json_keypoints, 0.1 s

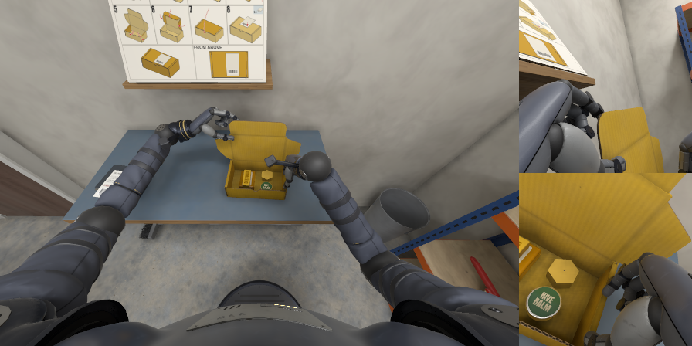R 496 -92 930, 1 15 -99, 100 -7 0, 30, tips 15 15 124, 15 77 125, 6 44 74, -10 40 66, -21 39 60. L 591 86 1071, -8 -92 -39, -38 39 -84, 27, tips 15 -18 124, 15 -77 126, 6 -43 74, -10 -40 66, -22 -39 60. Base. Head 0 52. Camera 121 1 1435, 62 0 -79, 0 -100 0
{"right": {"points": [494.8, -110.3, 1048.5, 470.8, -90.3, 930.0, 520.5, -93.9, 929.8], "thumb": [15.3, 15.5, 124.1], "index": [15.3, 77.0, 125.1], "middle": [6.1, 43.5, 74.5], "ring": [-9.9, 40.2, 66.2], "little": [-21.4, 38.5, 59.7]}, "left": {"points": [601.4, 195.9, 1117.6, 582.4, 95.2, 1051.0, 600.3, 76.7, 1090.5], "thumb": [14.8, -17.7, 124.3], "index": [15.1, -76.5, 125.6], "middle": [5.9, -43.1, 74.2], "ring": [-10.1, -40.4, 66.3], "little": [-21.7, -38.6, 59.5]}, "base": [0.0, 0.0, 0.000], "head": [0.000, 0.906]}

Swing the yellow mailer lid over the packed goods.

{"right": {"points": [496.1, -110.1, 1032.3, 469.0, -90.7, 914.2, 520.1, -94.3, 913.0], "thumb": [15.2, 15.4, 124.2], "index": [14.3, 79.5, 126.1], "middle": [6.3, 43.6, 74.9], "ring": [-9.8, 40.3, 66.6], "little": [-21.1, 38.4, 59.6]}, "left": {"points": [597.3, 196.3, 1113.7, 587.2, 94.7, 1046.4, 598.5, 76.6, 1088.7], "thumb": [14.9, -17.5, 124.3], "index": [15.1, -76.7, 124.9], "middle": [5.8, -43.4, 73.7], "ring": [-10.2, -40.2, 66.0], "little": [-21.4, -38.6, 59.6]}, "head": [0.001, 0.906]}
